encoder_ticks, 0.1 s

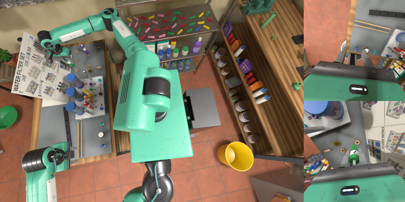R joints 75 67 -73 89 -97 92 115, 598 -495 1040, 0 -1 -100, 100 -6 0, 25. L joints 93 38 -83 121 -84 96 89, 465 118 1130, 0 0 -100, 11 -99 0, 50. Torso joints 718. Base. Camera 73 113 1836, -2 -31 -95, -99 10 -1
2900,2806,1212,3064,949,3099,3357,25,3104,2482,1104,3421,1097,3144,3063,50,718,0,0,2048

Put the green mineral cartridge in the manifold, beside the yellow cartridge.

2928,2829,1234,3133,974,3153,3403,12,3104,2482,1103,3421,1096,3144,3063,50,718,0,0,2048
